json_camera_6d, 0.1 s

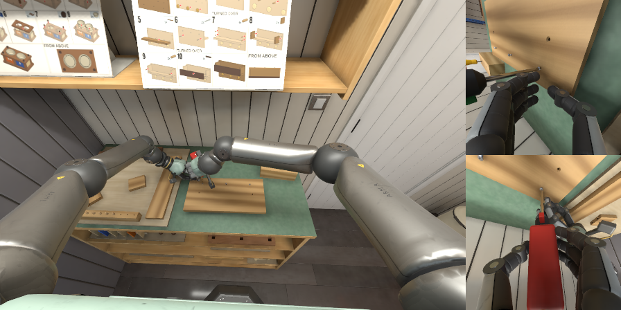R -151 50 755, -35 11 93, -84 41 -36, 35, tips 0 -27 144, 23 27 146, 0 26 146, -23 26 146. L -190 112 869, 70 48 53, -71 49 50, 13, tips 0 16 144, 23 -15 146, 0 -15 147, -23 -15 146. Base. Head 2 47. Camera 1641, 0 -68 -73
{"right": {"position": [-0.151, 0.050, 0.755], "rotation": [0.425, 0.904, 0.054, -0.837, 0.415, -0.358], "gripper": 0.035, "thumb": [0.000, -0.027, 0.144], "index": [0.023, 0.027, 0.146], "middle": [0.000, 0.026, 0.146], "ring": [-0.023, 0.026, 0.146]}, "left": {"position": [-0.190, 0.112, 0.869], "rotation": [0.020, 0.732, -0.681, -0.714, 0.487, 0.503], "gripper": 0.013, "thumb": [0.000, 0.016, 0.144], "index": [0.023, -0.015, 0.146], "middle": [0.000, -0.015, 0.147], "ring": [-0.023, -0.015, 0.146]}, "base": [0.000, 0.000, 0.000], "head": [0.040, 0.820]}

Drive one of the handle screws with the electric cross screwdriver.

{"right": {"position": [-0.150, 0.054, 0.761], "rotation": [0.427, 0.903, 0.047, -0.836, 0.414, -0.359], "gripper": 0.021, "thumb": [0.000, 0.013, 0.124], "index": [0.023, 0.002, 0.138], "middle": [0.000, 0.001, 0.137], "ring": [-0.023, 0.001, 0.137]}, "left": {"position": [-0.190, 0.118, 0.872], "rotation": [0.020, 0.727, -0.686, -0.714, 0.491, 0.499], "gripper": 0.027, "thumb": [0.000, 0.030, 0.148], "index": [0.023, -0.015, 0.147], "middle": [0.000, -0.016, 0.146], "ring": [-0.023, -0.015, 0.146]}, "base": [0.000, 0.000, 0.000], "head": [0.038, 0.820]}
